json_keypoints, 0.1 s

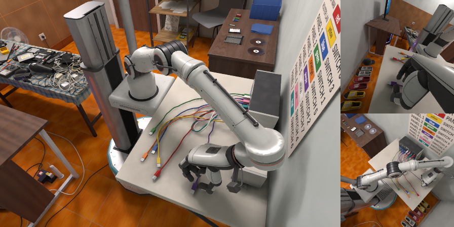R 498 -441 24, -8 -23 -97, -95 31 0, 8, tips 24 46 155, 25 88 157, 9 62 106, -14 57 94, -31 56 84. Base. Camera 557 -735 698, -29 62 -73, 93 37 -5
{"arm": {"points": [507.2, -413.3, 140.5, 510.7, -445.3, 24.1, 484.4, -436.7, 24.2], "thumb": [24.1, 45.8, 154.9], "index": [25.1, 87.6, 156.8], "middle": [9.0, 62.0, 105.5], "ring": [-13.7, 57.1, 94.1], "little": [-30.6, 55.6, 84.1]}, "base": [0.0, 0.0, 0.000]}

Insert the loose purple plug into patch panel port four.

{"arm": {"points": [503.5, -411.0, 136.8, 509.3, -443.0, 20.5, 482.7, -436.6, 20.6], "thumb": [24.1, 45.9, 154.9], "index": [25.0, 87.3, 156.6], "middle": [9.0, 62.2, 105.8], "ring": [-13.8, 57.8, 93.6], "little": [-30.6, 55.8, 83.9]}}
